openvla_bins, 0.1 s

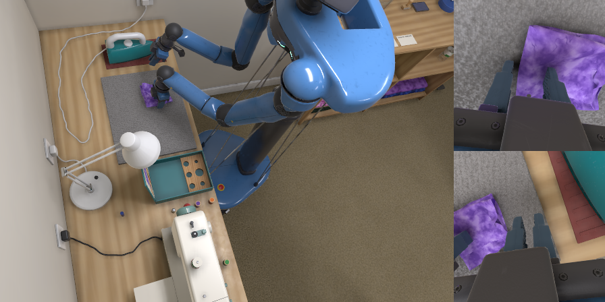R -350 -424 1603, -56 36 74, -11 -93 36, 14. L -326 -236 1625, -30 39 87, -36 -89 27, 42. Base. Camera 2375, 19 -38 -91

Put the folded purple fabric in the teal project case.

128 128 128 128 128 128 38 127 126 131 128 128 128 113 128 128 128
